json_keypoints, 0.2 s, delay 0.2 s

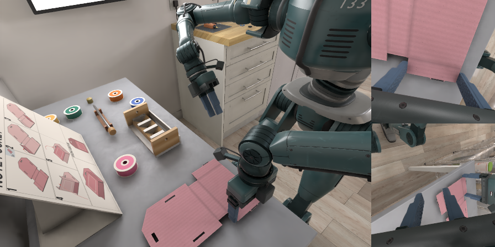R 330 -137 895, 0 65 -76, -2 76 65, 36. L 436 122 803, 0 0 -100, -100 -5 0, 91. Camera 677 289 1293, -38 -68 -63, -84 54 -9
{"right": {"points": [330.3, -214.9, 985.7, 330.3, -158.1, 876.3, 329.3, -115.5, 912.9]}, "left": {"points": [435.5, 122.4, 922.5, 380.3, 119.1, 802.4, 491.2, 124.8, 802.6]}}

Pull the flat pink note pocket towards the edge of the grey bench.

{"left": {"points": [372.4, 110.8, 927.1, 318.3, 107.5, 806.9, 427.2, 113.2, 807.2]}}
